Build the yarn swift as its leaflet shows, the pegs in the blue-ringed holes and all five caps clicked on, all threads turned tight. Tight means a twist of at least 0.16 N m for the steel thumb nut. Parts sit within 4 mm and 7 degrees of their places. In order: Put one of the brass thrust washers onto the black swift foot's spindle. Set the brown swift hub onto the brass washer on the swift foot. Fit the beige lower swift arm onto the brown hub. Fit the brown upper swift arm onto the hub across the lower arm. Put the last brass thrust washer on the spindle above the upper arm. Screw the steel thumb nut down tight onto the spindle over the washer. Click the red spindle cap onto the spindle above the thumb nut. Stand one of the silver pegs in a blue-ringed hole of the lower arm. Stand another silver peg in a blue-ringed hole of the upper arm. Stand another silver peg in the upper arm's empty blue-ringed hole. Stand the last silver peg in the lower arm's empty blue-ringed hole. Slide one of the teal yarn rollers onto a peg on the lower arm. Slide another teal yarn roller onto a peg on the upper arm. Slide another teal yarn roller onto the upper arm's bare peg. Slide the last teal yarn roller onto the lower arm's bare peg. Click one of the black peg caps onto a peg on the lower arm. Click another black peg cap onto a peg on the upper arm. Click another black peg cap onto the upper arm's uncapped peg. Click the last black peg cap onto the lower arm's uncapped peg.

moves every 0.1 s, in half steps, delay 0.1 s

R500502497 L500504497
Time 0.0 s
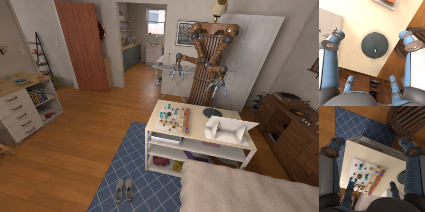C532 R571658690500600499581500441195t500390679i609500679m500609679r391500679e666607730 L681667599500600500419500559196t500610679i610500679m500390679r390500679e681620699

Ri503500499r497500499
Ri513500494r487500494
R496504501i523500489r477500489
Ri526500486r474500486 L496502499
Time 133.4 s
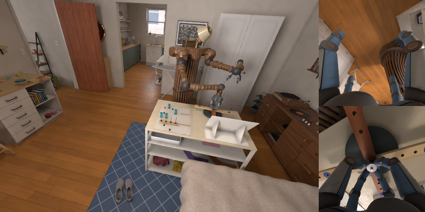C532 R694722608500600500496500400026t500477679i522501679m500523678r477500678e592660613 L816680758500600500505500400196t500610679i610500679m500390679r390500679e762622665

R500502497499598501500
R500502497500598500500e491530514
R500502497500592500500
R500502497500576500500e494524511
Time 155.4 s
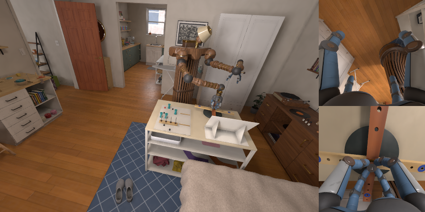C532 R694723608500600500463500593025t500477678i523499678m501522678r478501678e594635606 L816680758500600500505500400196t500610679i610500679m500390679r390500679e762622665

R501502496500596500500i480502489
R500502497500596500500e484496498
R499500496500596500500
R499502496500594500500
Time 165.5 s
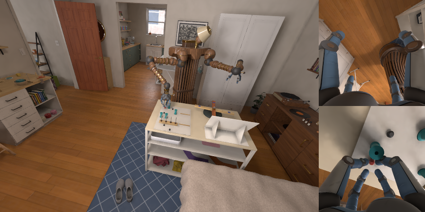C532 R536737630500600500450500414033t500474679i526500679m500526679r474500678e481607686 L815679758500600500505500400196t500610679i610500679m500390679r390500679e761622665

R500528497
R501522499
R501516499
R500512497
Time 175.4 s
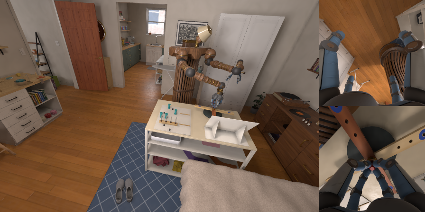C532 R693717608500600500492500400013t500484678i517500678m500517678r484500678e597616605 L816680758500600500505500400196t500610679i610500679m500390679r390500679e762621665

R501510496
R501510496
R499504496 L499502496
hold
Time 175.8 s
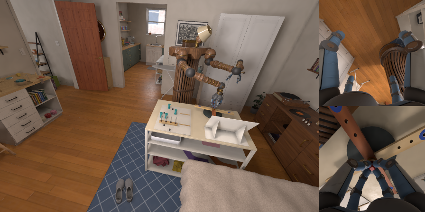C532 R693718608500600500492500400013t500485678i517501678m500517678r484500678e597617605 L816680758500600500505500400196t500610679i610500679m500390679r390500679e761621665

hold
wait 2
Rt501518489m501472482r526501484
R501506496
R503508497
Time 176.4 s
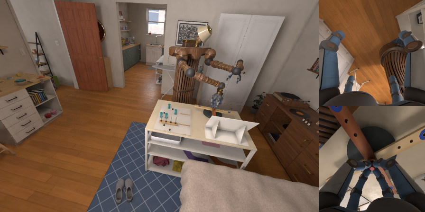C532 R693718608500600500492500400013t500484678i517501678m500517678r484500678e597617605 L816680758500600500505500400196t500610679i610500679m500390679r390500679e761621665

R503510497
R503514497
R500516497
R500518497
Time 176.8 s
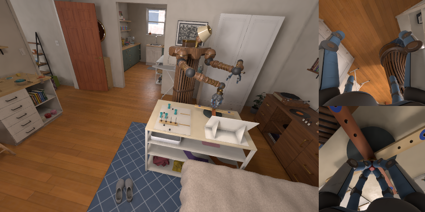C532 R694718608500600500492500400013t500485678i516501678m499517678r484500678e597617605 L816680758500600500505500400196t500610679i610500679m500390679r390500679e761621665

R500520497
hold
R500522497i472499482m501472482r528500482
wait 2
R500518497
R500512497
R500508497
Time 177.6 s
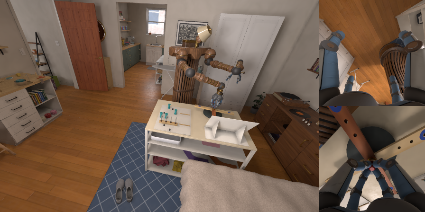C532 R694718608500600500492500400013t500485678i516501678m499517678r484500678e597617605 L816680758500600500505500400196t500610679i610500679m500390679r390500679e761622665

R500506497
R500504497 L500500497
R500502497
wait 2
Rt500511494i484500491m500484491r516500491
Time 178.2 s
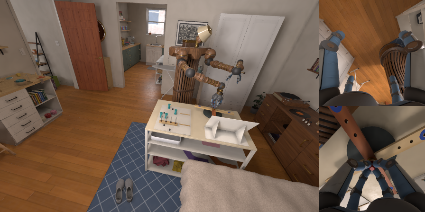C532 R694718608500600500492500400016t500483678i518501679m499519679r482500679e597617605 L816679758500600500505500400196t500610679i610500679m500390679r390500679e761621665

R501504496t500501499i498500499m500498499r502500499
Rt500499500i501500500m500501500r499500500
Rt500499500i501500500m500501500r499500500
R501504496t500498499i501500499m500501499r499500499
R500500497t500498499i502500499m500502499r498500499
Rt500492500i508500500m500507500r492500500
Ri507499500m501507500
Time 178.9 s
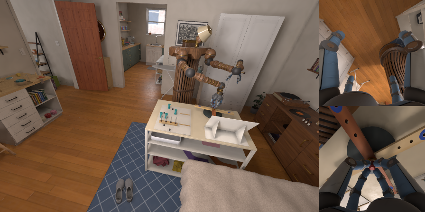C532 R693717609500600500492500400023t500479678i521501678m499522678r479500678e597617605 L816680758500600500505500400196t500610679i610500679m500390679r390500679e761621665

R501504496t500495501m501504501
Rr498500500
hold
hold
R500486497t500504500i496500500m500496500r504500500
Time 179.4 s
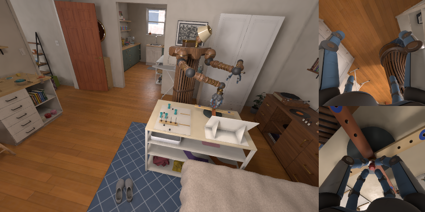C532 R694717608500600500492500400033t500474679i526500678m500526679r474500679e597617605 L816680758500600500505500400196t500610679i610500679m500390679r390500679e761621665

R496468493e480450500
R475462483i496500500
R449466471501498501500t500503498i496500498m500494497r505500498
R425472459t500501500i499500500m500499500r501500500e409452502
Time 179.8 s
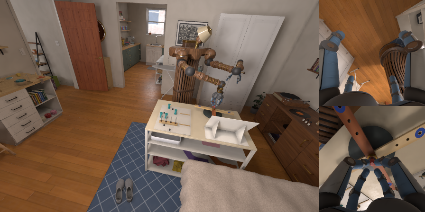C532 R690710607500600499493499400025t500478679i523500678m500522679r478500679e591611605 L816680758500600500505500400196t500610679i610500679m500390679r390500679e761622665

R413480451501496499500e400454506
R406488450501494499500t500499501e394456512
R406492450501492501500
R408492450501490501500
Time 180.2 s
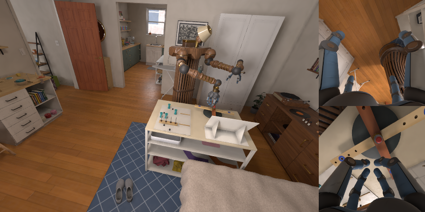C532 R670706597501600500496500400024t500478679i522500678m500522679r478500678e572607606 L815680758500600500505500400196t500610679i610500679m500390679r390500679e761622665

R408494450501490501500e398466525
R406498450501490501500e399464529
R406498450500490500500e405468532
R406500450500490500500e406468536
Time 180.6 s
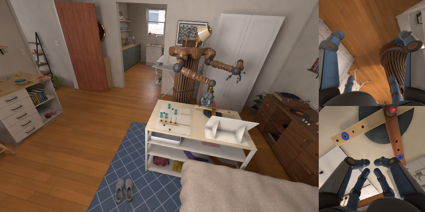C532 R649704587500600500504500400024t500478679i522500678m500522679r478500678e554606610 L816679758500600500505500400196t500610679i610500679m500390679r390500679e762621665

R407498449499488501500e409468539
R407498449499488501500e413472541
R407498449501490501500e413476543
R406498447501490501500e416472546
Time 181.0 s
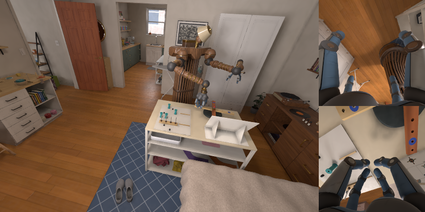C532 R628703577500600500513500401024t500478679i522500678m500522679r478500678e540605616 L815679758500600500505500400196t500610679i610500679m500390679r390500679e761621665

R407498449500488500500e422474546
R406498450500488500500e422476549
R406500450500490500500e429476548
R407500449499490501500
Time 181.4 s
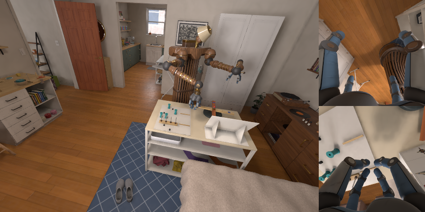C532 R607701566501600501522500402024t500478679i522500678m500522679r478500678e529605622 L815679758500600500505500400196t500610679i610500679m500390679r390500679e761621665

R407500449499490501500
R406500450500492503500e439482546
R406504450500494503500e445480544
R408506450500496500500e446480545
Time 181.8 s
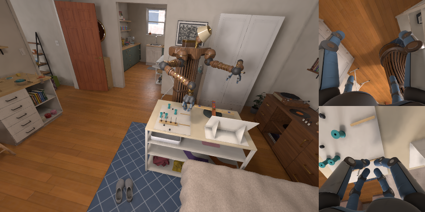C532 R586701556500600501529500404024t500478679i522500678m500522679r478500678e523606626 L815679757500600500505500400196t500610679i610500679m500390679r390500679e761621665

R413508451
R418512454499500501500
R431518459
R449530469e463494531
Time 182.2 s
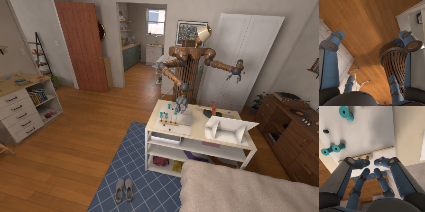C532 R567703547501600501530501405024t500478679i522500678m500522679r478500678e520611628 L815679757500600500505500400196t500610679i610500679m500390679r390500679e761622665

R468536479e467490527
R485538487
R496534493
R501524496
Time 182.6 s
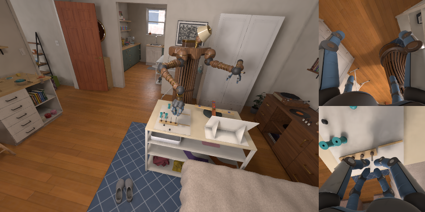C532 R561710544500600501530501405024t500478679i522500678m500522679r478500678e520615628 L815679757500600500505500400196t500610679i610500679m500390679r390500679e761621665

R504516496
R503512494
R501508496
hold
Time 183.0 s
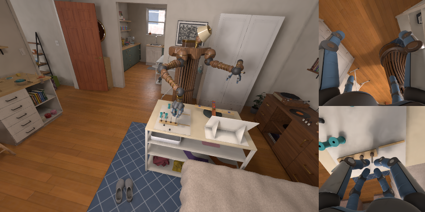C532 R561713544500600500530500405024t500478679i522500678m500522679r478500678e520616628 L815679757500600500505500400196t500610679i610500679m500390679r390500679e761621665

hold
hold
R503516494
R504528496
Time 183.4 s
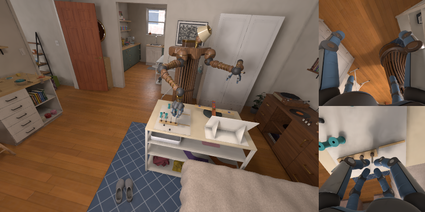C532 R561714544500600500530500405024t500478679i522500678m500522679r478500678e520617628 L815679758500600500505500400196t500610679i610500679m500390679r390500679e761621665

R504540496
R503542494e470494524
R501540496
R501532496
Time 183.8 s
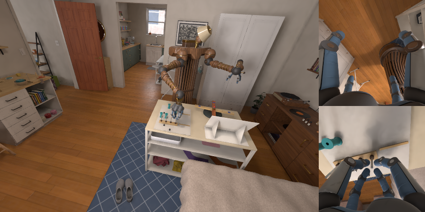C532 R562722544500600500530500405024t500478679i522500678m500522679r478500678e522621627 L815679757500600500505500400196t500610679i610500679m500390679r390500679e761622665

R501526496
R501522496
R501516496
R500512494
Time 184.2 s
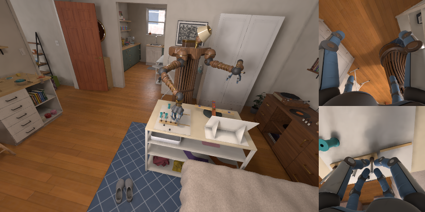C532 R562726544500600500530500405024t500478679i522500678m500522679r478500678e522624627 L815679757500600500505500400196t500610679i610500679m500390679r390500679e761621665

hold
hold
hold
Rt500505500i496500500m500495500r504500500
hold
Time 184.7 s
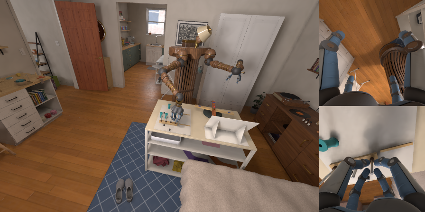C532 R562727544500600500530500405022t500479679i521500679m500521679r479500679e522624627 L815679757500600500505500400196t500610679i610500679m500390679r390500679e761621665

Rt500505500i495500500m500494499r505500500
Rt500505500i495500500m500494499r505500500
Rt500505500i495500500m500495500r505500500
Rt500505500i495500500m500495500r505500500
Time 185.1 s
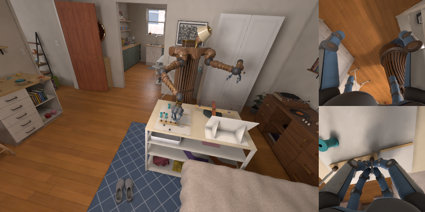C532 R561727544500600500530500405008t500486679i516500679m500514679r485500679e522624627 L815679757500600500505500400196t500610679i610500679m500390679r390500679e761621665

Rt500505500i495500500m500495500r505500500
R501504496t500501500i495500500m500499500r506500500
Rt500500499i494500499m500500499r506500499
Rt500505497i495500496m500493496r505500496
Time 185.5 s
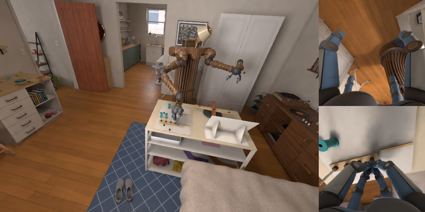C532 R562727544500600500530500405006t500488680i512500680m500513680r488500681e522624627 L815679757500600500505500400196t500610679i610500679m500390679r390500679e761621665

Rt500510495i489500492m500486492r511500492
Rt500514493i483500489m500480489r518500489
Ri482500489m500480488r518500488
Rr518500489
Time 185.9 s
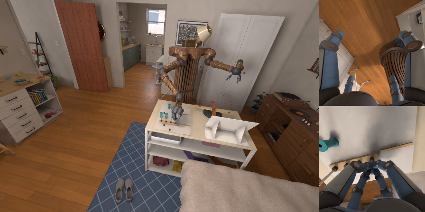C532 R562727544500600500530500405002t500490679i511500678m500512679r489500679e522624627 L815679757500600500505500400196t500610679i610500679m500390679r390500679e761621665

Rt500513492
hold
hold
R501484496
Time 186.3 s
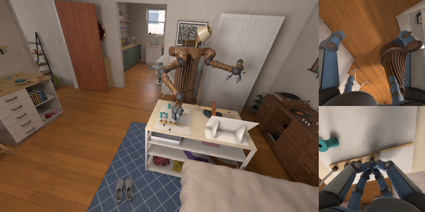C532 R562727544500600500530500405002t500490679i511500678m500512679r489500679e522624627 L815679757500600500505500400196t500610679i610500679m500390679r390500679e761621665

R506466497
R527454502e465440524
R552452510e474438517
R578458516e483446511
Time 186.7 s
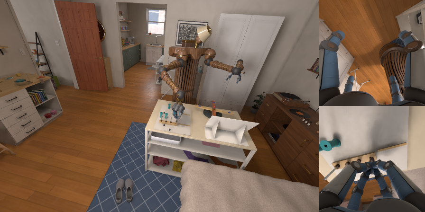C532 R567717546500600500530500405002t500490679i511500678m500512679r489500679e522618627 L815679758500600500505500400196t500610679i610500679m500390679r390500679e761622665

R596470520e491452506
R606480522e499458501
R607482523e504458499
R606486525e504464499
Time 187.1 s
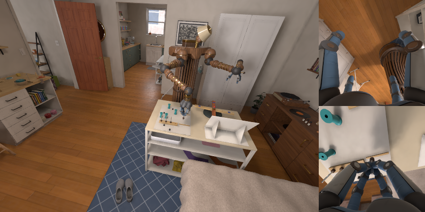C532 R589712551499600500530500405002t500490679i511500678m500512679r489500679e528613622 L815680757500600500505500400196t500610679i610500679m500390679r390500679e761622665

R606484525r517501489e511464494
R606488525e517464492
R607494526e517474492
R607490523e521474490
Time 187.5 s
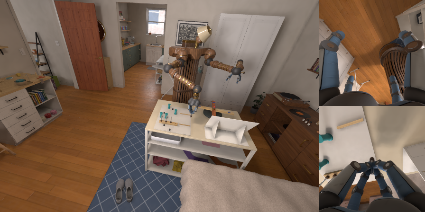C532 R612708558500600500530500405002t500490679i511500678m500512679r489500679e539611616 L815679757500600500505500400196t500610679i610500679m500390679r390500679e761621665

R607492523e530470487
R607492523e533472487
R607490523e535472487
R607492526e537472489
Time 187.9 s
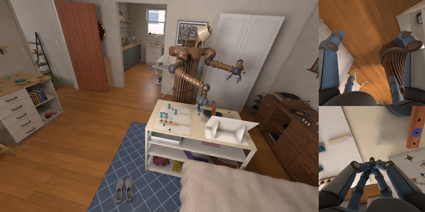C532 R635706564499600500530500405002t500490679i511500678m500512679r489500679e553610611 L816679757500600500505500400196t500610679i610500679m500390679r390500679e761621665

R609490525e544476488
R607490523e545478489
R607492523e550474490
R606492525e554472492
